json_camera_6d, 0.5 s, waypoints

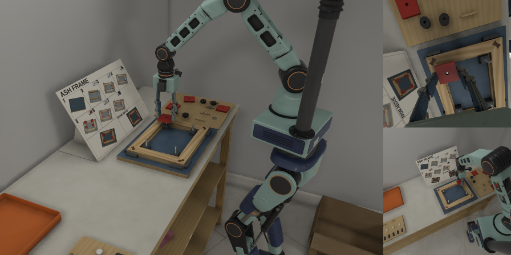R -111 -57 1469, -3 87 50, 93 21 -30, 57. Base. Camera 772, 4 -86 -50
{"arm": {"position": [-0.111, -0.057, 1.469], "rotation": [0.362, -0.456, 0.813, 0.931, 0.208, -0.299], "gripper": 0.057}, "base": [0.000, 0.000, 0.000]}

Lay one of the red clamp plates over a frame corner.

{"arm": {"position": [-0.112, -0.042, 1.478], "rotation": [0.362, -0.455, 0.813, 0.931, 0.208, -0.298], "gripper": 0.049}, "base": [0.000, 0.000, 0.000]}
